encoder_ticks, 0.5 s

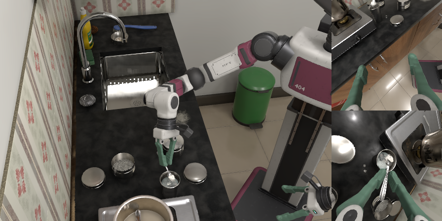R joints 26 48 78 -115 79 -82, 536 -317 136, 46 31 -83, 89 -20 42, 6. L joints 22 18 96 -117 92 -55, 448 78 130, 19 -72 -67, -97 -26 0, 100. Torso joints 779. Camera 1168 133 1154, -58 -41 -70, -58 81 0
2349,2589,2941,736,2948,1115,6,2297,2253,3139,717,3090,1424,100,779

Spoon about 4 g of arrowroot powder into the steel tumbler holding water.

2290,2566,3151,532,2929,1132,0,2297,2254,3139,717,3090,1425,100,779
